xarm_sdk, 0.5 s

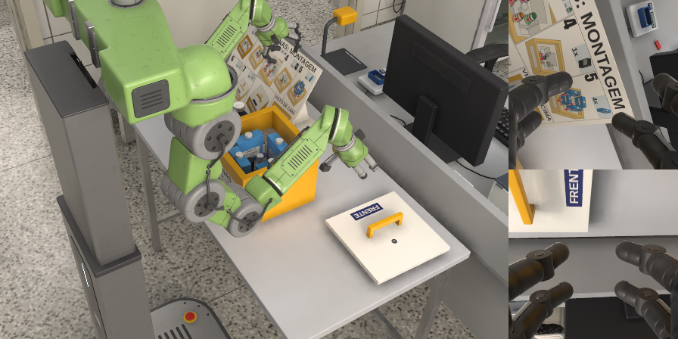R 576 -128 224, 53 9 -84, -8 100 6, 36, tips 18 -26 147, 18 26 147, -18 26 146, -18 -26 147. L 628 329 325, 59 14 -80, 78 -36 51, 62, tips 19 53 146, 18 -24 147, -18 -52 146, -18 24 146. Base. Camera -311 -1036 1355, 38 62 -68, 86 -51 1
right.set_servo_cartesian([575.7, -128.1, 223.8, 176.3, 32.5, -177.6])
right.set_gripper_position(240)
right.move_thumb(18.1, -26.0, 146.9)
right.move_index(18.4, 25.6, 146.7)
right.move_middle(-18.4, 25.9, 146.4)
right.move_ring(-18.4, -25.7, 146.6)
left.set_servo_cartesian([627.6, 329.2, 325.4, 147.3, -18.9, 77.0])
left.set_gripper_position(415)
left.move_thumb(18.7, 53.3, 146.3)
left.move_index(18.4, -24.3, 146.6)
left.move_middle(-18.4, -52.2, 146.4)
left.move_ring(-18.4, 24.4, 146.4)
base.move(0.0, 0.0, 0.0)

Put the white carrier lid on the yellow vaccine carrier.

right.set_servo_cartesian([614.1, -216.0, 149.2, 180.3, 5.7, -181.0])
right.set_gripper_position(244)
right.move_thumb(18.2, -26.1, 147.2)
right.move_middle(-18.4, 26.3, 147.1)
right.move_ring(-18.4, -25.6, 146.6)
left.set_servo_cartesian([628.3, 329.1, 325.0, 147.3, -18.9, 77.0])
left.set_gripper_position(417)
left.move_thumb(18.7, 53.4, 146.3)
left.move_index(18.4, -24.6, 145.9)
left.move_middle(-18.4, -52.6, 146.4)
left.move_ring(-18.4, 24.8, 145.8)
